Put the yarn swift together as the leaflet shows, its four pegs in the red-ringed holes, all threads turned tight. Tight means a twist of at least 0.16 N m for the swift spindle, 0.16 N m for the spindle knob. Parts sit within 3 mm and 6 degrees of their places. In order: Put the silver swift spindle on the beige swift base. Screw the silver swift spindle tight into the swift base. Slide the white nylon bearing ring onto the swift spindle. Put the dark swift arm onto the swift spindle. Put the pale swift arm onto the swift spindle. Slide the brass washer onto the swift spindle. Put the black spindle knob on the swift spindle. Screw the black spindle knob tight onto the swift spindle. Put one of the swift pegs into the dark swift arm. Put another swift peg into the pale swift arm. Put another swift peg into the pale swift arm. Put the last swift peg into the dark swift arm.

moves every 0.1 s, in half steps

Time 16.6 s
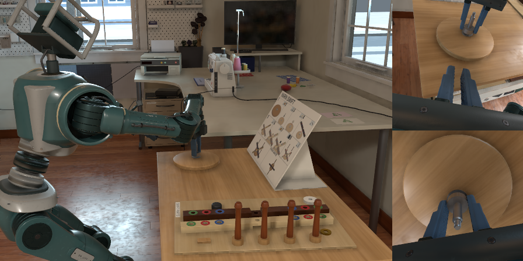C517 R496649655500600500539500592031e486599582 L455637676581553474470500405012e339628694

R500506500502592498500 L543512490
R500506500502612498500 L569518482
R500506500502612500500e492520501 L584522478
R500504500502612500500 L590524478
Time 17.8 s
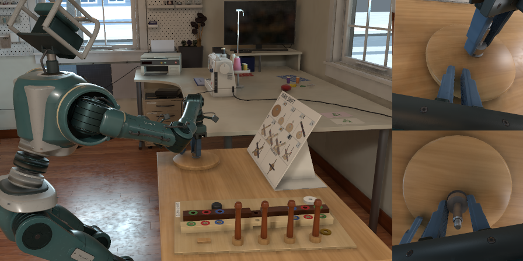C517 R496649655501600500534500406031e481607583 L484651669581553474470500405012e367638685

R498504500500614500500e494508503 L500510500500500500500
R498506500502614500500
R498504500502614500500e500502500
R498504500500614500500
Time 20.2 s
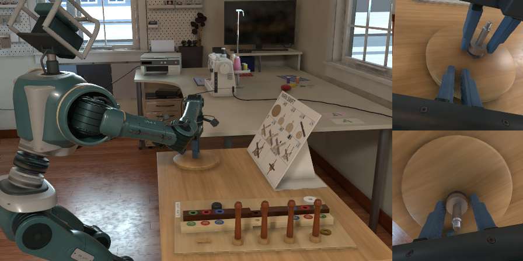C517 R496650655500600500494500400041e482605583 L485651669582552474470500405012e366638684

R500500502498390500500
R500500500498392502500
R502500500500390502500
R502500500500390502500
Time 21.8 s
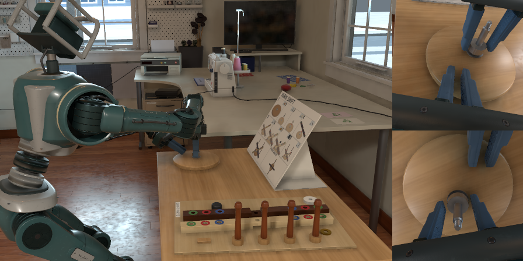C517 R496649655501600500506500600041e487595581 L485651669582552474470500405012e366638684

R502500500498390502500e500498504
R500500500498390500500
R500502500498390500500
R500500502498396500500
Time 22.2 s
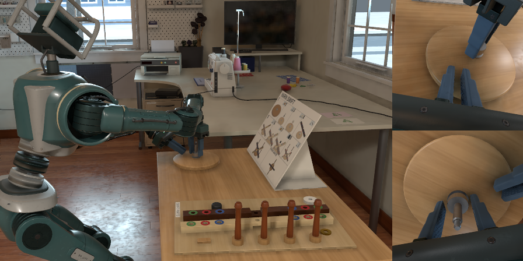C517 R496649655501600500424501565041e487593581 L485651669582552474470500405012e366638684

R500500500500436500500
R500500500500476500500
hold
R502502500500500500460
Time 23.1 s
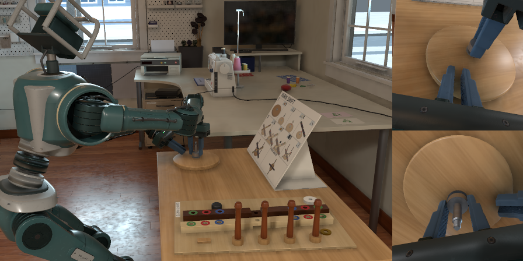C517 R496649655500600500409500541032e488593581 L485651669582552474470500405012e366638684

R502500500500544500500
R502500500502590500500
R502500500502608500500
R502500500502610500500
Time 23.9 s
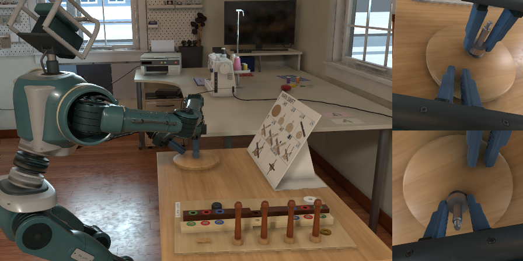C517 R496649655500600500517500599032e487596581 L485651669582552474470500405012e366638684

R502500500502612498500
R502502500502610498500
R502502500502610500500
R502502500502610498500
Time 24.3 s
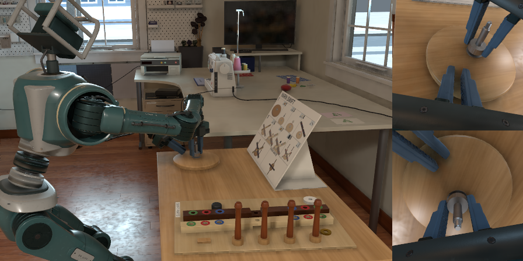C517 R496649655500600500583500555032e486598581 L485651669582552474470500405012e366638684

R500502500502610498500
R500502500502610498500
R500502500500608498500e492516501
R500502500500610498500
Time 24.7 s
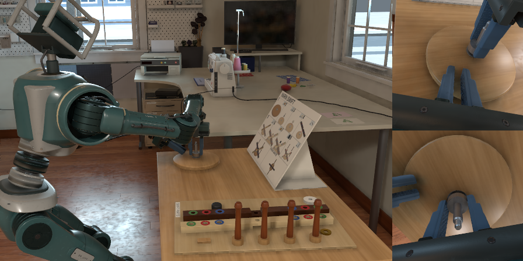C517 R496649655500600500597500478032e485600582 L485651669582552474470500405012e366638684

R500502500502608498500
R500502500502608498500
R500502500500608500500
R500502500500610500500
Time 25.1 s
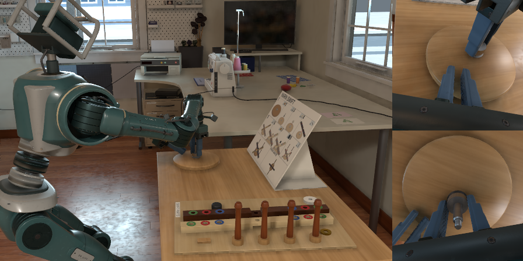C517 R496649655501600500552499414032e484603582 L485651669582552474470500405012e366638684

R500502500502610500500e490520503
R500502500502610500500
R500502500502608500500
R500502500502608500500
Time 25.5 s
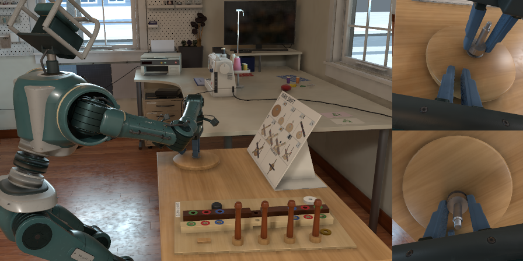C517 R496649655500600500473500404032e482606583 L485651669582552474470500405012e366638684

R498502500502608500500
R498502500500610500500
R498502500500610500500
R498502500502602500500e485520507
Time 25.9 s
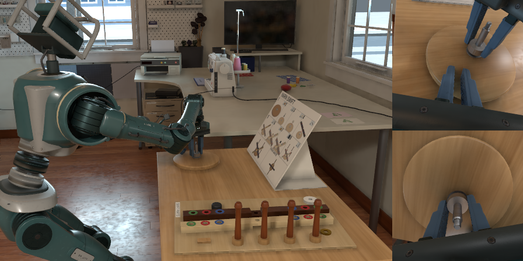C517 R496649655500600500412500452032e480609584 L485651669582552474470500405012e366638684

R498502500502564500500
R498502500500524500500
hold
hold
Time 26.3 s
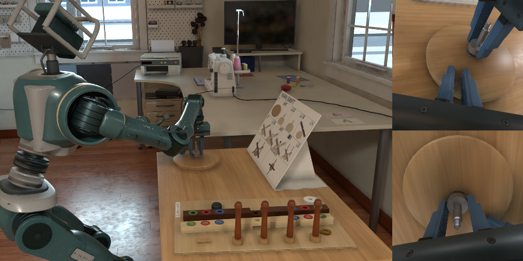C517 R496649655500600500402500480032e478611585 L485651669582552474470500405012e366638684

R498502500500498500510
hold
hold
R502500500
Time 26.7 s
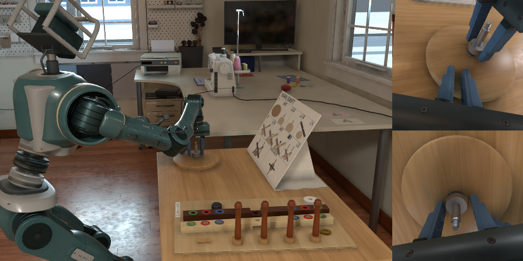C517 R496650655500600500402500479042e478611585 L485651669582552474470500405012e366638684

R502500500500492500500
R502500500500456500500
R502500500498416500500
R502500502498394500500
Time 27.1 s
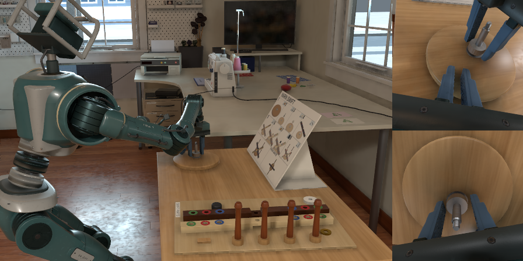C517 R496650655501600500414500450042e479609584 L485651669582552474470500405012e366638684

R500500502498392502500
R500500500500390502500
R500500500500390502500
R500500500498392500500
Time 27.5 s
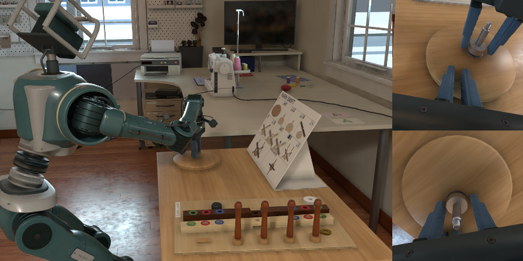C517 R496650655500600500477500403042e482606583 L485651669582552474470500405012e366638684

R500502500498392500500e506490497
R502502500498392502500
R502500500500392502500
R502500502500390500500
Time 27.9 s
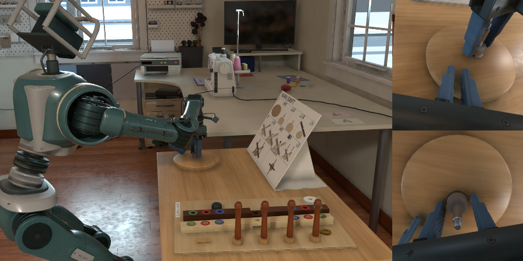C517 R496650655500600499545499411042e484603582 L485651669582552474470500405012e366638684

R500500500498390500500
R500500502498390500500
R500500500498392502500
R502500500498392502500e504492498
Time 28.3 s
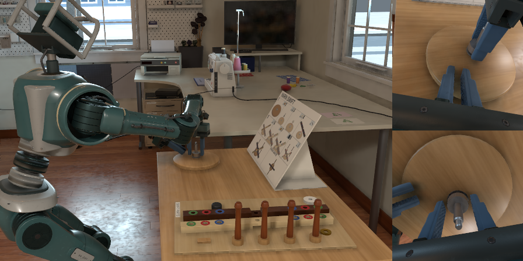C517 R496649655501600499598499481042e485600582 L485651669582552474470500405012e366638684

R502502500500390502500
R500502502500390502500
R500500500498392500500
R500500500498392500500
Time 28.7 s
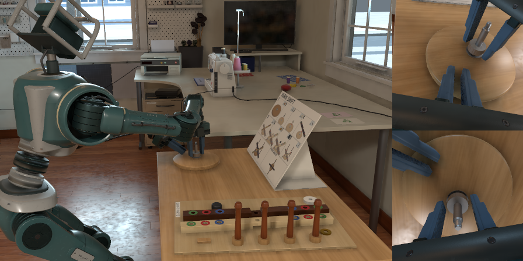C517 R496650655500600500582500558042e486597581 L485651669582552474470500405012e366638684

R502500500498392500500
R502500502498392502500
R500500502498390502500
R498502500498390502500e500500498
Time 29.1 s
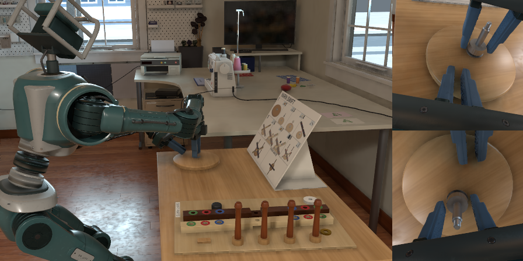C517 R496650655500600499515500599042e487595581 L485651669582552474470500405012e366638684

R500500500500390500500
R502500500500392500500
R502500500498392500500
R500502500498390500500
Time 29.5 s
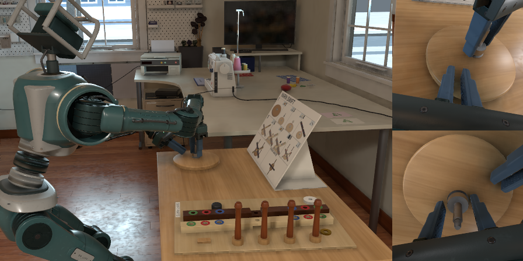C517 R496649655501600500439500579042e487594581 L485651669582552474470500405012e366638684

R500502502498396500500
R502500500498436500500
hold
hold
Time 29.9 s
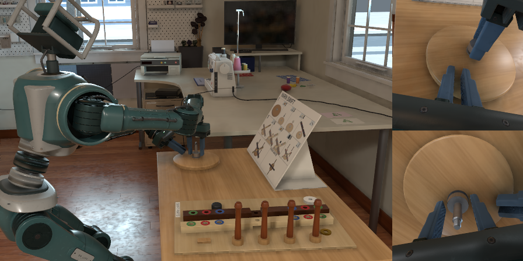C517 R496650655501600500409501541042e488592581 L485651669582552474470500405012e366638684

R500502500500500500460
hold
hold
hold
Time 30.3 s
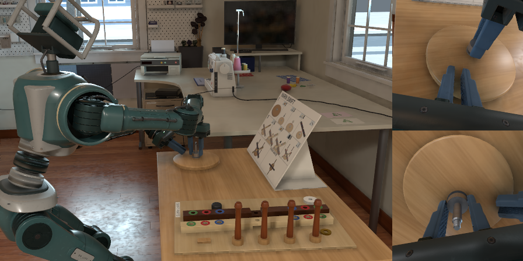C517 R496650655501600500409501541032e488593581 L485651669582552474470500405012e366638684

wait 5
R502502500
hold
hold
R502502500500546500500
R502502500502590500500
R502502500502608500500
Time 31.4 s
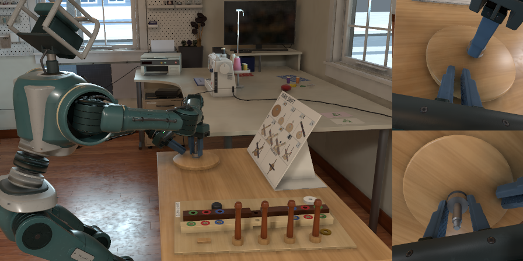C517 R496650655501600500426501568032e487593581 L485651669582552474470500405012e366638684

R502502500502608500500
R502502500502610500500
R502502500502610500500e496516500
R502502500502610500500
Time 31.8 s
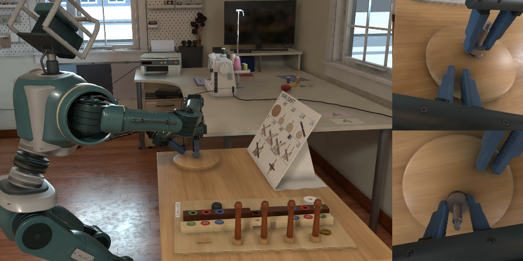C517 R496650655500600500487500599032e487595581 L485651669582552474470500405012e366638684

R502502500502612500500
R502502500502610498500
R502502500502608498500
R502502500502610498500
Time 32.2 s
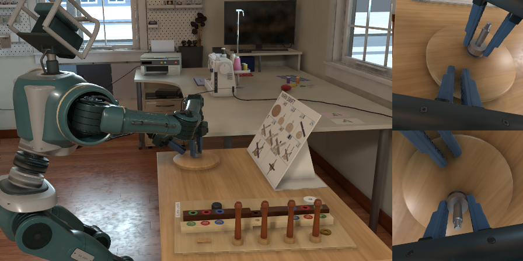C517 R496650655500600499570500571032e486597581 L485651669582552474470500405012e366638684

R502502500502610498500
R502502500502608498500
R502502500502610498500e494518501
R502502500502610498500
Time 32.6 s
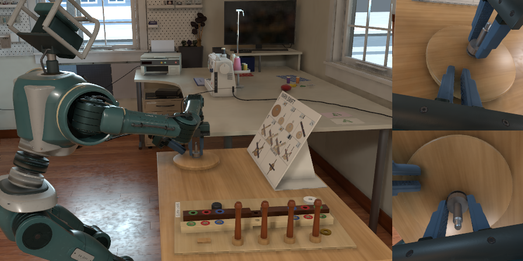C517 R496650655500600500600500498032e485600582 L485651669582552474470500405012e366638684

R502502500502610498500
R502502500502608498500
R502502500500610498500
R502502500500610500500
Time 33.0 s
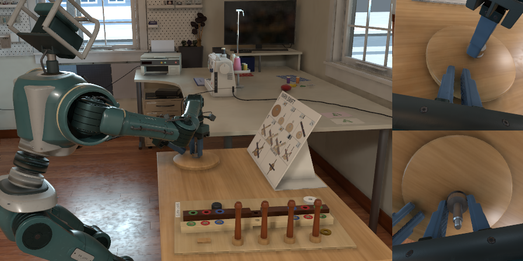C517 R496650655500600500567500426032e484602582 L485651669582552474470500405012e366638684

R502502500500610498500
R502502500500610498500
R502502500502608498500e490520503
R500502500502610500500
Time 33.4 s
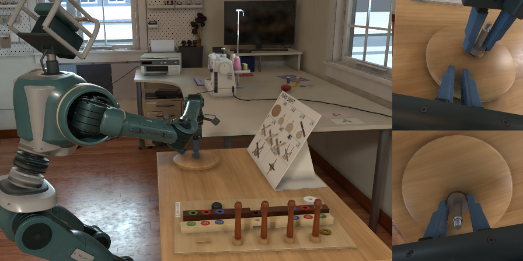C517 R496650655500600500493500400032e482605583 L485651669582552474470500405012e366638684

R500502500502610500500
R500502500500608500500
R500502500500608500500
R500502500502610498500
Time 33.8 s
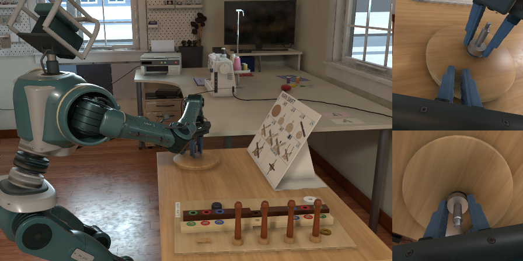C517 R496650655500600499430500428032e480608584 L485651669582552474470500405012e366638684

R500502500502602498500
R500502500500564500500
R500502500500524500500
hold
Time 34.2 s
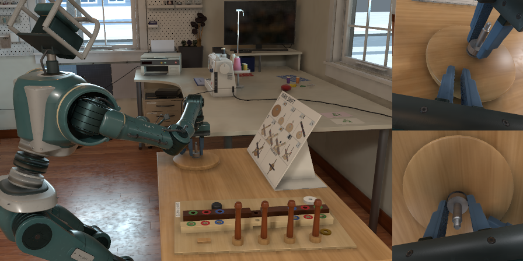C517 R496650655500600500402500480031e479610584 L485651669582552474470500405012e366638684

hold
R500502500500500500510
hold
R500502500
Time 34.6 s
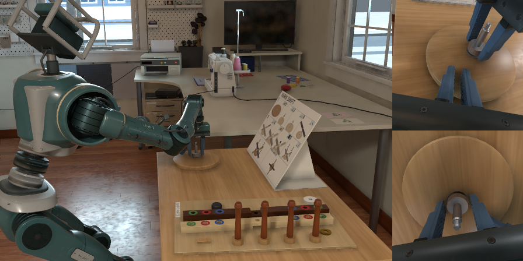C517 R496650655500600500402500480041e479610584 L485651669582552474470500405012e366638684

hold
R500502500500492500500
R502500500500454500500e502498500
R502500500498414500500
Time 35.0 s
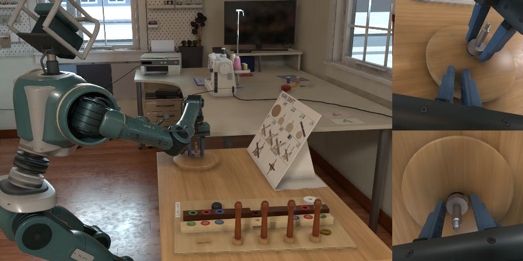C517 R496650655501600500406500467041e479610584 L485651669582552474470500405012e366638684

R500500502498396502500
R500500502498392502500
R502500500500390502500
R502500500500390502500
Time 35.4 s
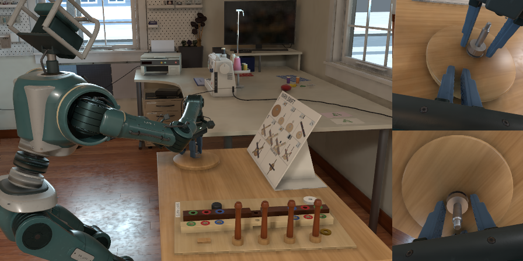C517 R496650655500600499458500409041e482607583 L485651669582552474470500405012e366638684

R500500500500390500500
R500500500498392500500
R502500500498390500500
R502500502498390502500e502492502
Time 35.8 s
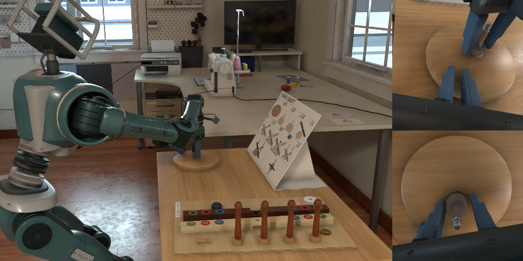C517 R496650655501600499536499407041e484603582 L485651669582552474470500405012e366638684

R500502500498392502500
R498502500500392502500
R502500500500390500500
R500500502498390500500
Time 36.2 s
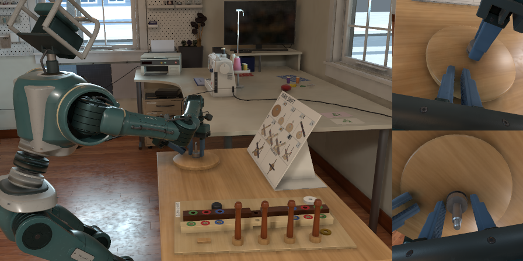C517 R496650655500600500592500462041e485601581 L485651669582552474470500405012e366638684

R500500500498390500500
R500500500498392502500
R502500500498390502500
R502500502500390502500
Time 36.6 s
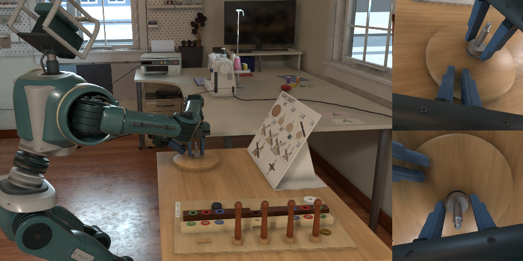C517 R496650655501600499591500541041e486598581 L485651669582552474470500405012e366638684

R502502500500392502500
R500502500498392500500
R500500500498392500500e500498502
R500500502498390500500
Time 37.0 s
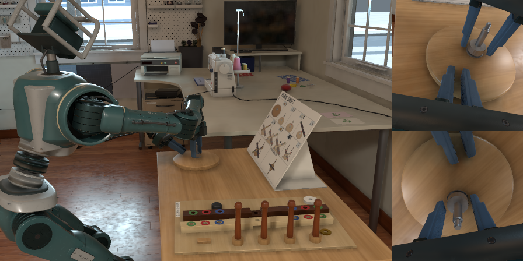C517 R496650655501600500534500594041e487596581 L485651669582552474470500405012e366638684

R500502500498390502500
R500500502498390502500
R502500500498390500500
R500500500500390500500
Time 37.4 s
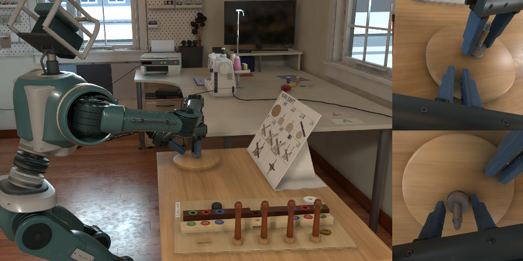C517 R496650655501600500455501589041e487594581 L485651669582552474470500405012e366638684

R500500500498390502500
R502502500498398502500
R502502500500434500500
R502500500
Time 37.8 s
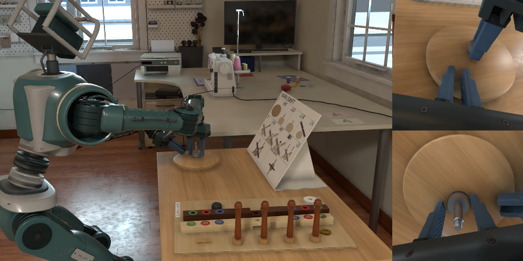C517 R496650655500600500409500541041e488593581 L485651669582552474470500405012e366638684

hold
R500500502498500500460
hold
hold
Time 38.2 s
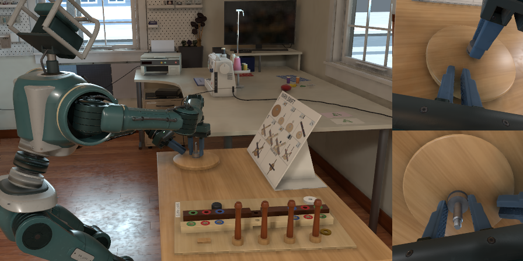C517 R496650655500600500408500539032e487592581 L485651669582552474470500405012e366638684

hold
hold
hold
R502502498502546500500
R502502498502592500500
